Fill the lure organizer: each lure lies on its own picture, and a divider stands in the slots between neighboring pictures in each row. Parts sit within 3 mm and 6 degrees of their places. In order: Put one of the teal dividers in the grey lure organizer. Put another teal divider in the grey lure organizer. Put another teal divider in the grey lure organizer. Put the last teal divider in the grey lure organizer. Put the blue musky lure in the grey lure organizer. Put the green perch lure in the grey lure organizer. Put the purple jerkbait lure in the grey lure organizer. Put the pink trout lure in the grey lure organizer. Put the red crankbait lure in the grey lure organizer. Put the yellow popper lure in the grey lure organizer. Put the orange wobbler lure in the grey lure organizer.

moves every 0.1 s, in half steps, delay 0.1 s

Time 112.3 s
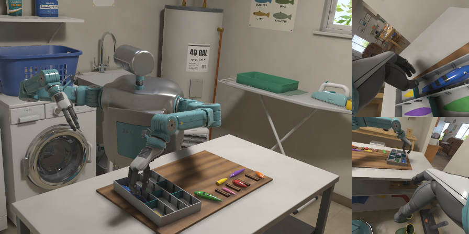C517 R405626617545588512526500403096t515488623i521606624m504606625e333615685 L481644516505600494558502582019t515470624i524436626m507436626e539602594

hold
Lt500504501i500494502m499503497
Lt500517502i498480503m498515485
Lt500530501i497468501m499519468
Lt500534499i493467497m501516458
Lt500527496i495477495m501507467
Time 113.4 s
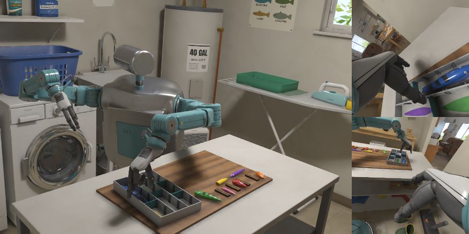C517 R405626617545588512526500403096t515488623i521606624m504606625e333615685 L481644516505600494558502582070t515512623i515399625m506456575e540602594

Lm500500499
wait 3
L500502500501502502500t500491501i500503500
L499502502503502503500t500490501i500504500
L499502504503502503500t500491501i500503500
L498502506503502503500t500493501i500499499
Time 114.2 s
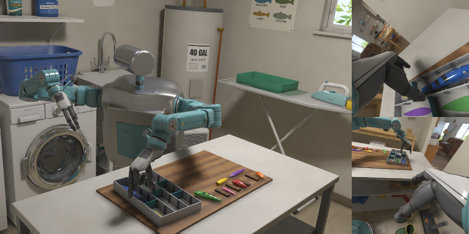C517 R405626617545588512526500403096t515488623i521606624m504606625e333615685 L481644517503600495559502581057t515503624i515406627m506457574e540602593

L500502506505502504500t500493500i500497498
L501502504505502504500i500496498
L499502504503502503500t500496500i500491498
L499502504503502503500t500495500
L499502504503502503500t500495500
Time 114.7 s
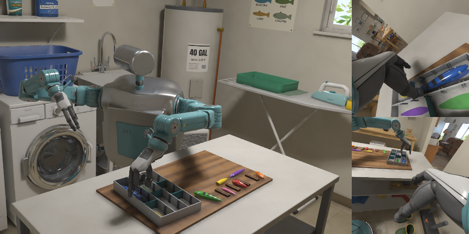C517 R405626617545588512526500403096t515488623i521606624m504606625e333615685 L481644518500600499560501580051t515495624i515402626m506457574e540603593

L501502504505502504500t500495500
L501502504t500496500
L499502504503502503500t500496500
L498502506505502504500t500496500
L500502506505502504500t500496500
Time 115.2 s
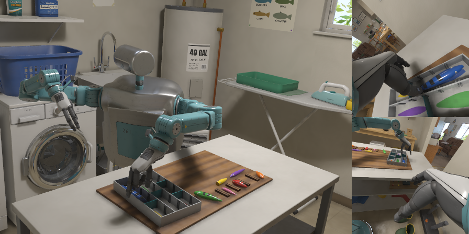C517 R405626617545588512526500403096t515488623i521606624m504606625e333615685 L480645520497600503561499579046t515489624i515399625m506457574e541604593

L501502504504502501500
L499502504504502501500t500497500
L499502504505502504500
L499502504505502504500t500498500
L501502504503502503500t500498500
